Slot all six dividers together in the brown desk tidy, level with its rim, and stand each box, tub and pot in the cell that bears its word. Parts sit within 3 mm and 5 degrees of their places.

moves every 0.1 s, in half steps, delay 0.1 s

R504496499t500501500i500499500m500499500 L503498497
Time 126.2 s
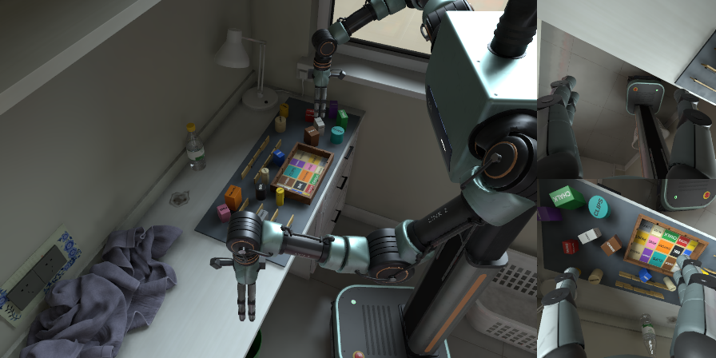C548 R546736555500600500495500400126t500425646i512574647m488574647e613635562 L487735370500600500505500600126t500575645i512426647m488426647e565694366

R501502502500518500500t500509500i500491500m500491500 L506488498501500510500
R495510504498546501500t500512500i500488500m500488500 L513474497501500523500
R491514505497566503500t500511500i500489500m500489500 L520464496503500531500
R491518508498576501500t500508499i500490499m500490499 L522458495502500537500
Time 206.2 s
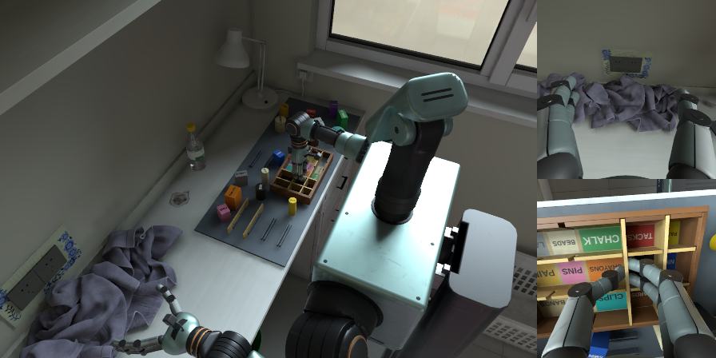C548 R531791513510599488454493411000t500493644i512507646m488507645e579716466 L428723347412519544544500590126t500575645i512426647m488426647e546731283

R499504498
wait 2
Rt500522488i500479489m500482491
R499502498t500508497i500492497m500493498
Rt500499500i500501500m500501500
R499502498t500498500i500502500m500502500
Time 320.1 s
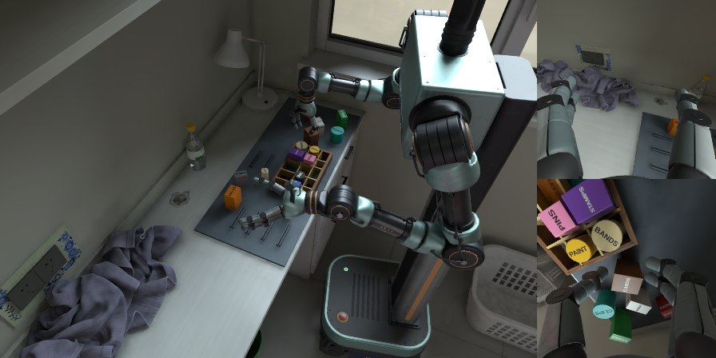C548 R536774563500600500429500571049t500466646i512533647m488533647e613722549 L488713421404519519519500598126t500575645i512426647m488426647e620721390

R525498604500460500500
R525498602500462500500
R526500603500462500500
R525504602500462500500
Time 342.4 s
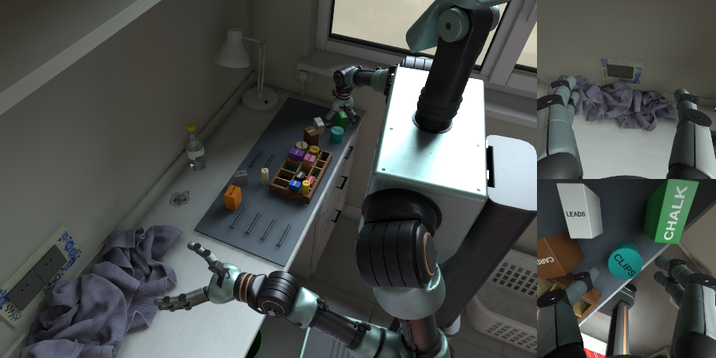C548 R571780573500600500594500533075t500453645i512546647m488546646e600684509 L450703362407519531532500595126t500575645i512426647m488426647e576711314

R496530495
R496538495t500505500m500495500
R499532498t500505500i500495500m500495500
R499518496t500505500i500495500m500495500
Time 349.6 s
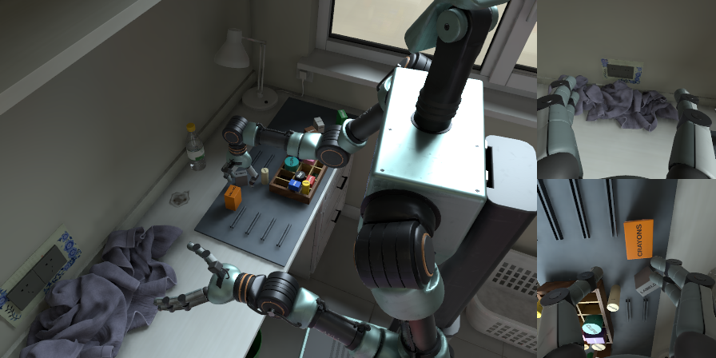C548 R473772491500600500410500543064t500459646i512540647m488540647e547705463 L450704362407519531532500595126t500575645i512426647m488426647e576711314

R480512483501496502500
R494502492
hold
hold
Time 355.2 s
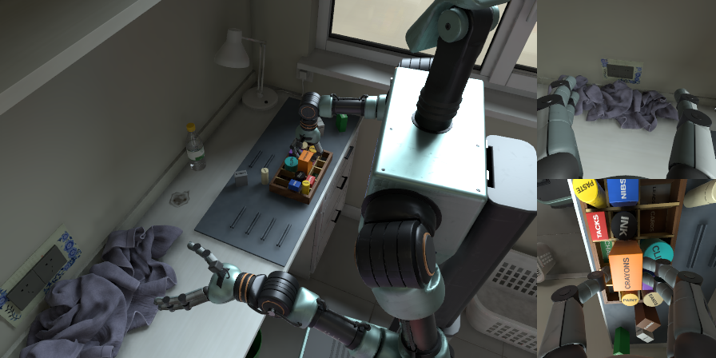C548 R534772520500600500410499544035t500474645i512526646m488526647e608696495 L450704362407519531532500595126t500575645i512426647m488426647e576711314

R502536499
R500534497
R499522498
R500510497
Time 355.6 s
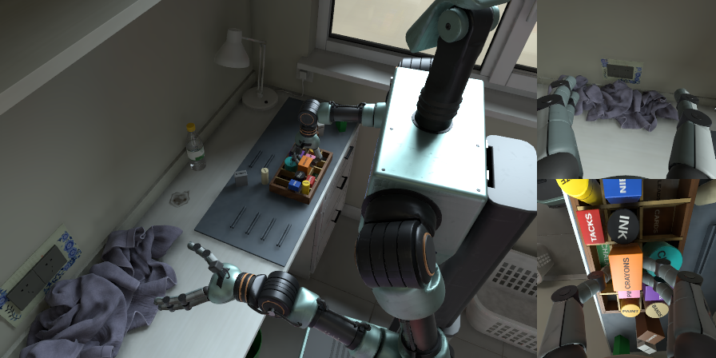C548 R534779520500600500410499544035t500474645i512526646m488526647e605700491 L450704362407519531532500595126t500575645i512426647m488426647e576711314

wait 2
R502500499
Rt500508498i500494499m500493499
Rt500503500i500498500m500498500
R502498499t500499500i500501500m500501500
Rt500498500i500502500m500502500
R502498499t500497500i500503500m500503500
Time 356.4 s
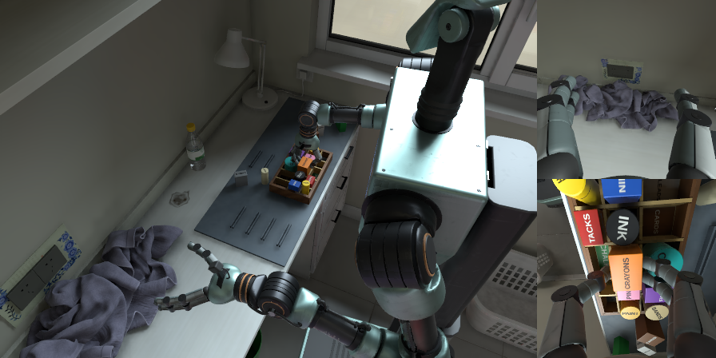C548 R534780520499600501410499544038t500472646i512527647m488527647e605701491 L450704362407519531532500595126t500575645i512426647m488426647e576711314

R502496499t500496500i500504500m500504500
R502490499t500488500i500512500m500511500
R503464500t500482500i500518500m500518500
R505440509500504500500i500515500
R515442542500518500500
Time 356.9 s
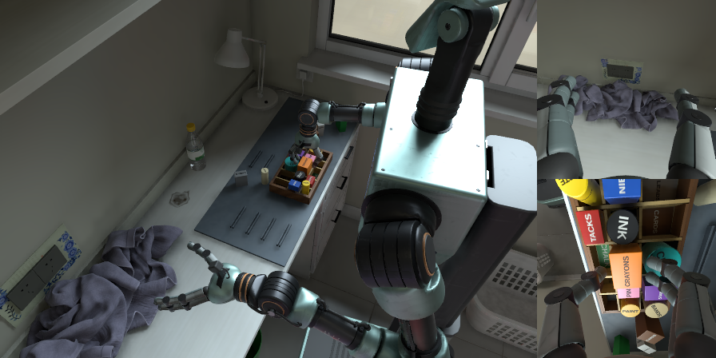C548 R534777521500600501410499544059t500461646i512538647m488537647e606699492 L450704362407519531532500595126t500575645i512426647m488426647e576711314

R526454578500536500500t500496500
R532466601498546501500
R533474605498548501500
R533476605500548500500
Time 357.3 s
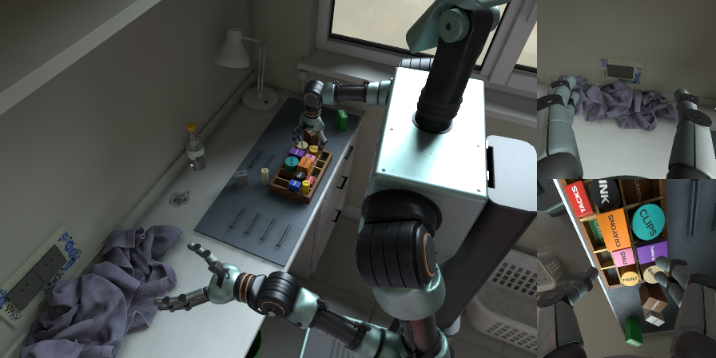C548 R538767535500600500422499562077t500452646i512546647m488547647e608687504 L450703362407519531532500595126t500575645i512426647m488426647e576711314

R533476605500548500500
R534474602500546500500
R534476600502544499500
R528480583502538499500
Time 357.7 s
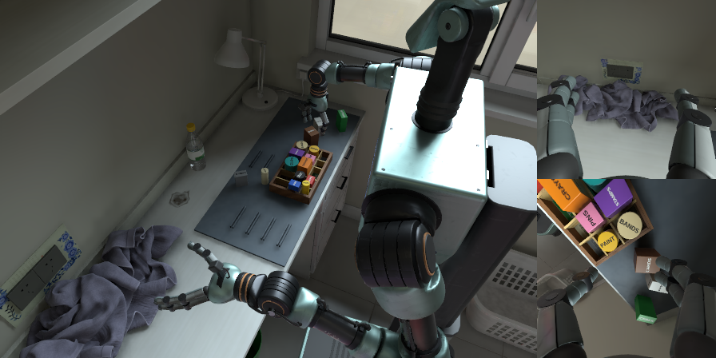C548 R545763557499600499448500585078t500452646i512546647m488547647e604680510 L450703362407519531532500595126t500575645i512426647m488426647e576711314

R522484560500530500500
R513490531
R505494509502506499500
hold
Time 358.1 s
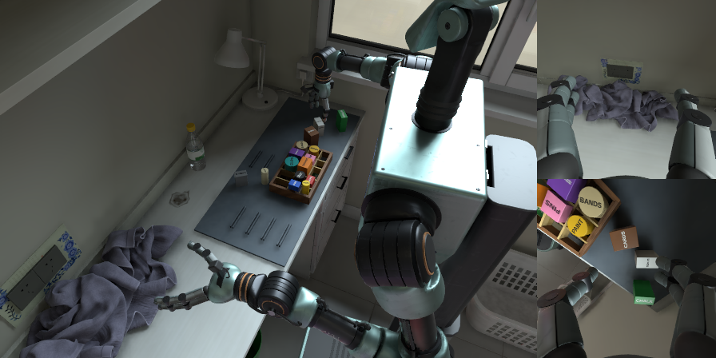C548 R550760571499600499467501595078t500452646i512546647m488547647e598679512 L450704362407519531532500595126t500575645i512426647m488426647e576711314

hold
B500498499
B501490490
B503475475
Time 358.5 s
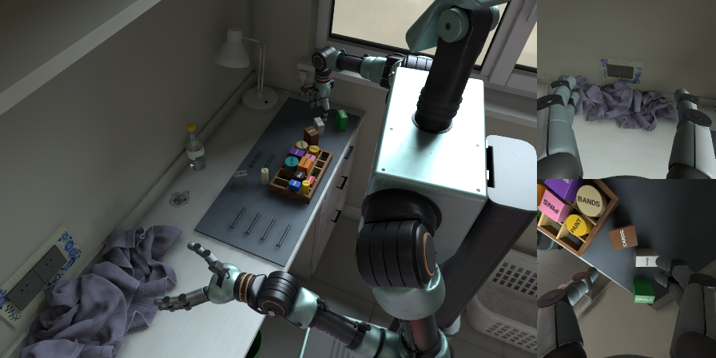C548 R550760571500600500468500595078t500452646i512546647m488547647e598679512 L450704362407519531532500595126t500575645i512426647m488426647e576711314

B505462461
B506458458
B505466465
B503481481
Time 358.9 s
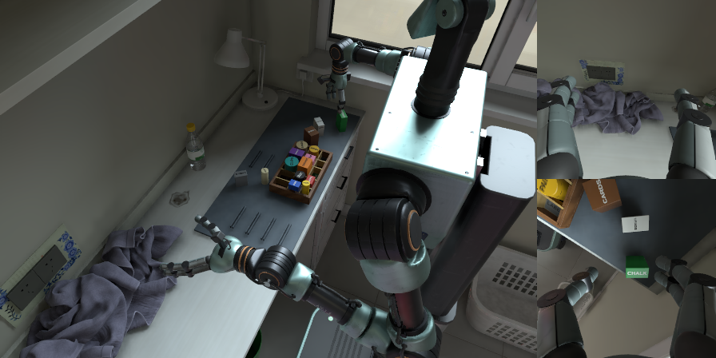C548 R570759586500600500477500597078t500452646i512546647m488547647e613679523 L451704387410519540541500591126t500575645i512426647m488426647e572711328

hold
hold
hold
hold
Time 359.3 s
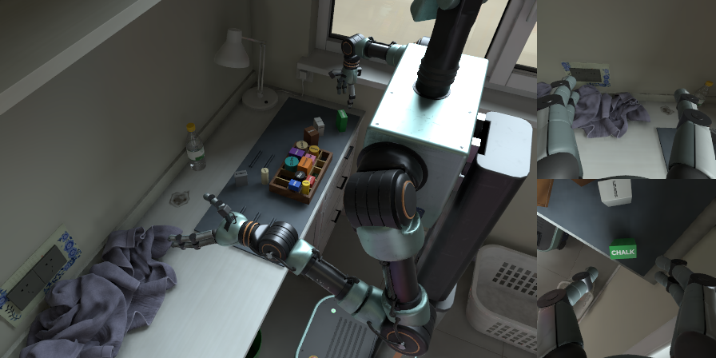C548 R578760592500600499480501598078t500452646i512546647m488547647e619678527 L453703398412519543543500590126t500575645i512426647m488426647e571710332

R507510512498500501500
hold
hold
hold
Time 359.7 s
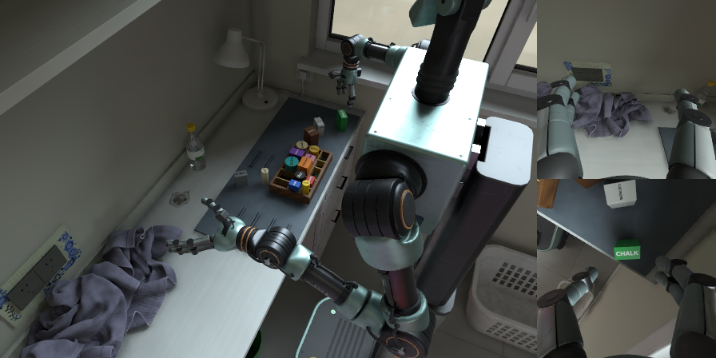C548 R578760592500600499480501598078t500452646i512546647m488547647e618679527 L452703397412519543544500590126t500575645i512426647m488426647e571711333

hold
hold
R502502499 L500502497
R501516502e497516500 L501512502e502516506
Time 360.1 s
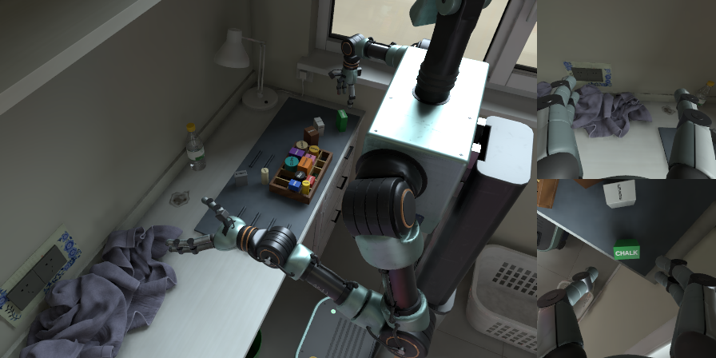C548 R578759591500600500480500598078t500452646i512546647m488547647e619679527 L452704396412519543544500590126t500575645i512426647m488426647e571711333

R500532500e500532500 L501528502e501534504
R500540497e501542502 L502540499e501544502
R502536496e501542502 L502540496e500544500
R502526496e501532502 L500530494e499534498
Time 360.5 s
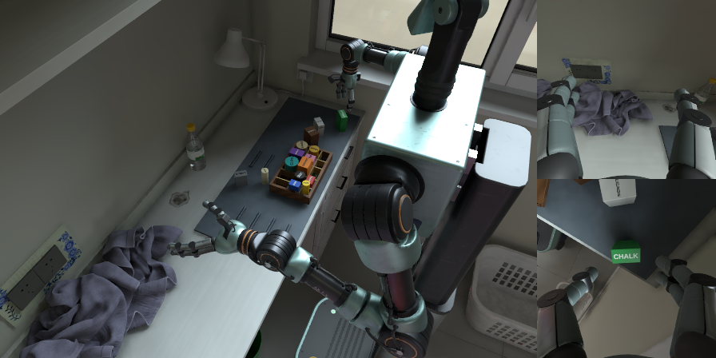C548 R578766592500600499480501598078t500452646i512546647m488547647e618685527 L452709397412519543543500590126t500575645i512426647m488426647e571716334

Re500516500 L500514494e500518500
hold
R502498499
hold
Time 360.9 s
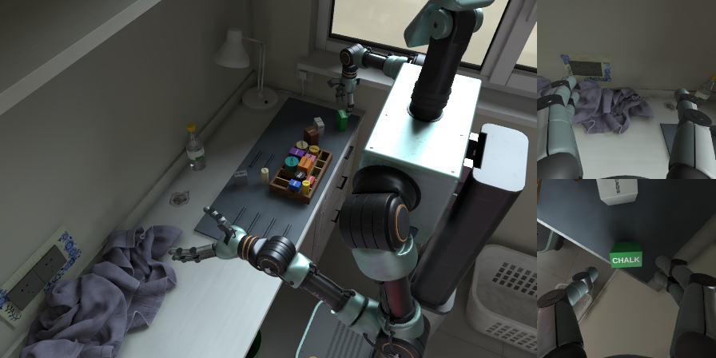C548 R578770592500600500480500598078t500452646i512546647m488547647e619689527 L452713397412519543544500590126t500575645i512426647m488426647e571721333

hold
R500512494
R500524494
R500520494
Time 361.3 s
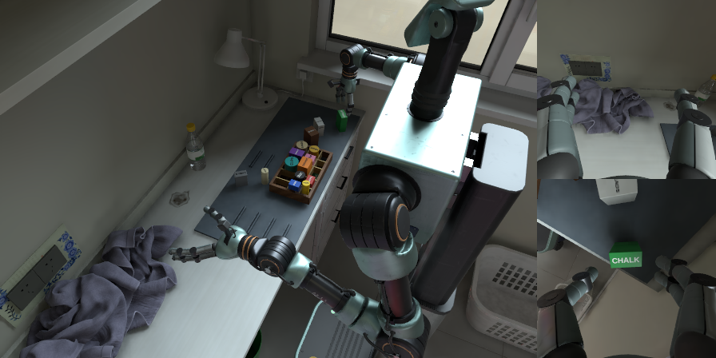C548 R578771592500600500480500598078t500452646i512546647m488547647e618689527 L452713397412519543544500590126t500575645i512426647m488426647e571721333

R500506497
hold
hold
R500514497t500505500i500496500m500496500
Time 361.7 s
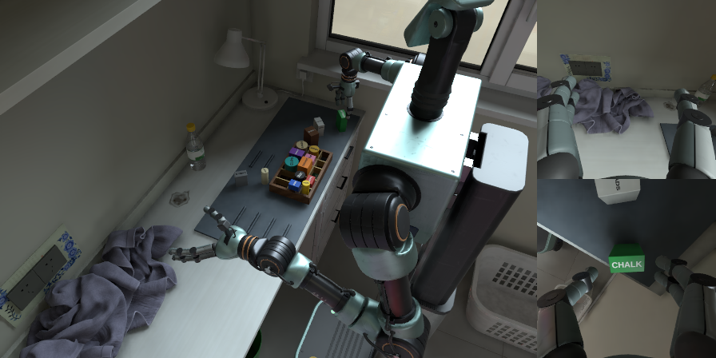C548 R578774592500600500480500598078t500452646i512546647m488547647e616691526 L452713397412519543544500590126t500575645i512426647m488426647e571721333

R499530498i500495500m500495500
R499536498t500505500i500495500
R499530498t500504500i500495500m500495500
R500518497t500504500i500495500m500495500
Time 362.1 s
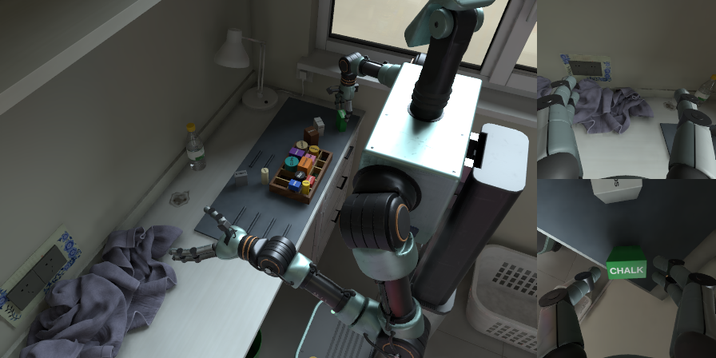C548 R578779592500600499480501598069t500456646i512543647m488543647e612694525 L452713397412519543544500590126t500575645i512426647m488426647e571721333

Rt500504500i500495500m500495500
Rt500505500i500495500m500495500
Rt500505500i500495500m500495500
Rt500505500i500495500m500495500
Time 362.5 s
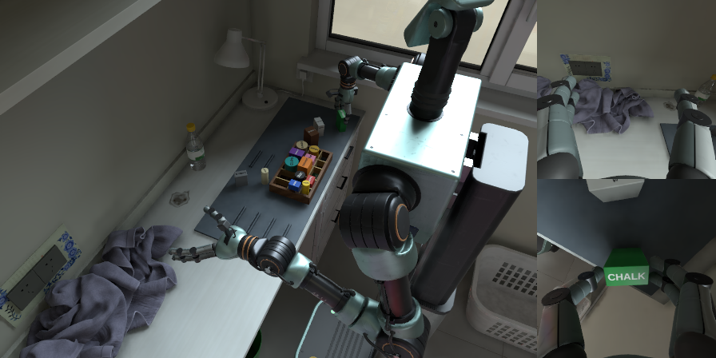C548 R578782592500600499480500598059t500461646i512537647m488538647e610695525 L452713397412519543544500590126t500575645i512426647m488426647e571721333

R502494499t500505500i500495500m500495500
R500484497t500505500i500495500m500495500
R498470491503502500500t500501500i500499500m500499500
R489466468503508500500t500505499i500497499m500497499
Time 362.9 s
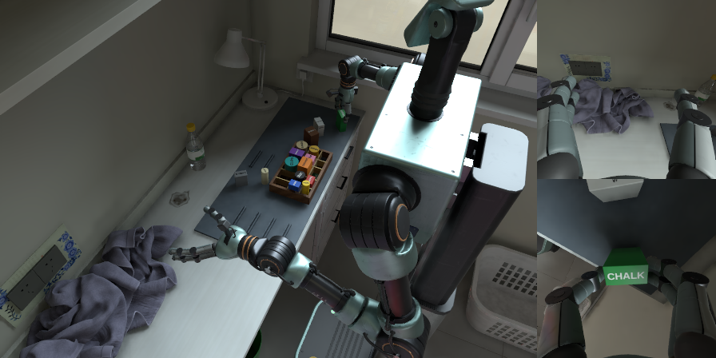C548 R578781592500600500480500598051t500465646i512533647m488533647e611695525 L452714397412519543544500590126t500575645i512426647m488426647e571721333

R476466440500516500500t500510498i500493499m500494499
R463466416500520500500t500513497i500491498m500491498 L502498496
R459462407500522500500t500512497
R455460399498524501500i500490498m500490498
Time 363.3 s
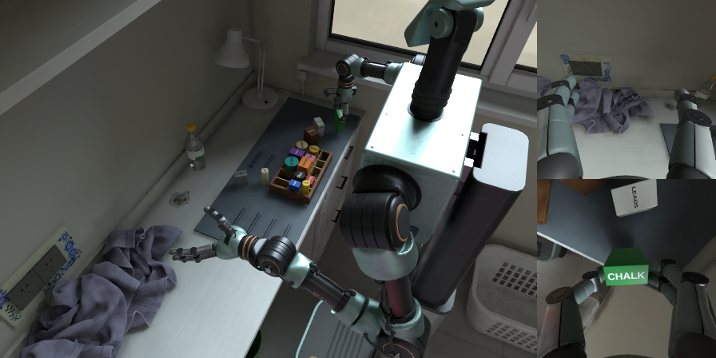C548 R573774581500600501490499599050t500466646i512533647m488533647e623691524 L452713397412519543544500590126t500575645i512426647m488426647e571721333

R456462401498524501500
R455462399500526500500
R456462401500526500500
R458464403498524501500
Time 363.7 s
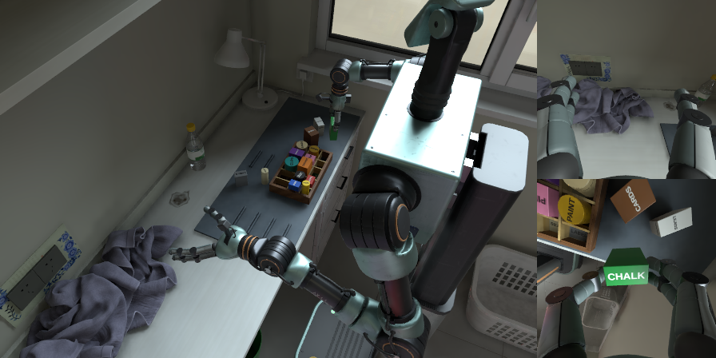C548 R564767561500600501507499600049t500467645i512533646m488533646e631685524 L452713397412519543544500590126t500575645i512426647m488426647e571721334

R455466399498524501500
R456470401500524500500
R455474399500524500500
R454480398500524500500
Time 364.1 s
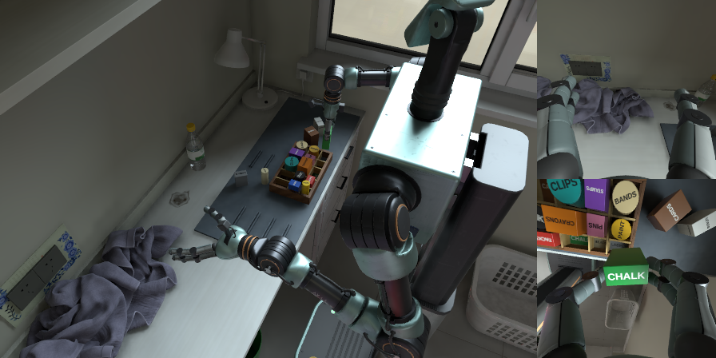C548 R554760540500600501525499597049t500467645i512533646m488533646e630691520 L452713397412519543544500590126t500575645i512426647m488426647e571721334

R455488402500524500500
R462498414500520500500
R470506433500514500500
R484504462500508500500
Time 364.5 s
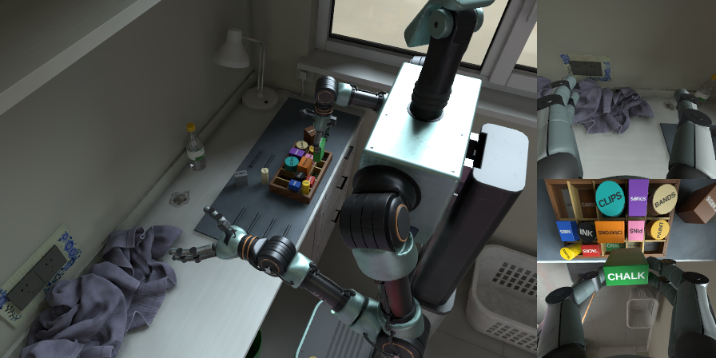C548 R545758521500600502540498591049t500467645i512533646m488533646e622711504 L452713397412519543544500590126t500575645i512426647m488426647e571721334

hold
R502500499
hold
hold
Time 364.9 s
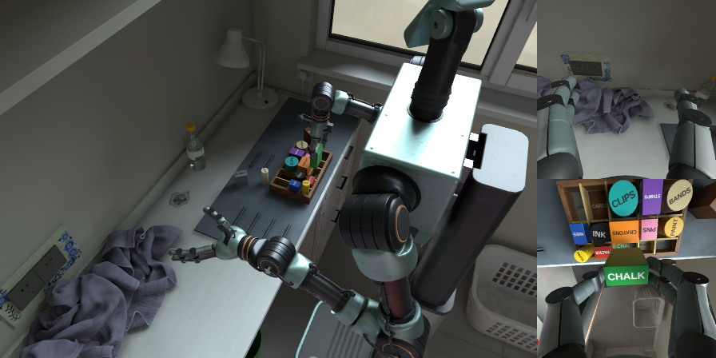C548 R543759516500600502544498590049t500467645i512533646m488533646e618716497 L452713397412519543544500590126t500575645i512426647m488426647e571721334

hold
hold
R505512496498500501500
R506530498
